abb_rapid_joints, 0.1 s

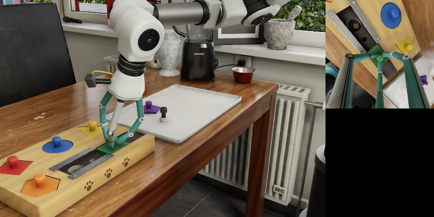R joints 52 20 -77 93 -145 84 -48, 514 37 54, 35 -1 -94, 44 -88 18, 14, tips 0 -14 198, 12 7 199, -11 7 199. Torso joints 463. Base. Camera -46 581 430, 56 -75 -35, -80 -60 0
MoveAbsJ [52.2,19.7,-77.4,93.1,-145.1,83.8,-47.9], vmax, fine, tool0;
g_MoveTo 14.2;
Set_thumb [0.0,-13.7,198.1];
Set_index [11.9,6.5,199.0];
Set_middle [-11.1,7.3,198.6];
Set_torso [463.2];
Set_base [0.0,0.0,0.0];

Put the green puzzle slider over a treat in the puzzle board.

MoveAbsJ [51.6,18.6,-76.9,92.3,-145.8,84.1,-48.2], vmax, fine, tool0;
g_MoveTo 0.0;
Set_thumb [0.0,-3.7,195.1];
Set_index [-3.2,-3.5,193.0];
Set_middle [2.9,-1.7,192.6];
Set_torso [464.3];
Set_base [0.0,-0.1,0.0];
